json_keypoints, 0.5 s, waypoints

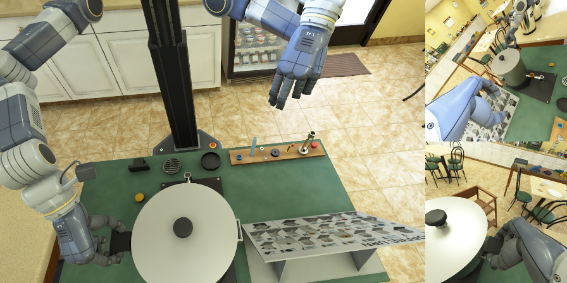R 706 -84 297, -9 42 -90, 99 0 -10, 22, tips 15 21 124, 15 71 125, 7 45 63, -10 43 56, -22 42 51. L 476 295 471, 0 0 -100, -83 56 0, 36, tips 15 -21 124, 24 -72 126, 6 -72 125, -10 -40 66, -21 -39 60. Base. Camera 830 113 807, -59 4 -81, 10 100 -2
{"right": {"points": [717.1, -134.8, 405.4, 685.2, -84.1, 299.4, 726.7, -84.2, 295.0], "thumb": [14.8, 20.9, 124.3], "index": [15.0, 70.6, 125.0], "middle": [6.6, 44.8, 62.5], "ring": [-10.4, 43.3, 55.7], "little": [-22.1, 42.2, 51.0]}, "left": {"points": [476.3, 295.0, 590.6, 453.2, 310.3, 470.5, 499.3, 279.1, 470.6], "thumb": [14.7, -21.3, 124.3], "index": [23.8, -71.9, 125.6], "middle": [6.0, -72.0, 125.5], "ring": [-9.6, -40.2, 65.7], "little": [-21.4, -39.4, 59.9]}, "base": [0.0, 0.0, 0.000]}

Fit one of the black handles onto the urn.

{"right": {"points": [702.5, -134.0, 399.0, 688.2, -83.6, 290.2, 715.6, -83.6, 290.1], "thumb": [16.0, 36.6, 121.1], "index": [16.9, 55.8, 121.6], "middle": [6.6, 44.8, 62.4], "ring": [-10.6, 43.6, 55.5], "little": [-21.7, 42.2, 51.1]}, "left": {"points": [476.1, 294.6, 590.7, 453.0, 309.9, 470.7, 499.1, 278.7, 470.8], "thumb": [14.8, -21.3, 124.3], "index": [23.7, -71.7, 125.6], "middle": [6.0, -71.7, 125.4], "ring": [-9.7, -40.1, 65.6], "little": [-21.3, -39.5, 59.9]}, "base": [-0.2, -0.3, 0.000]}
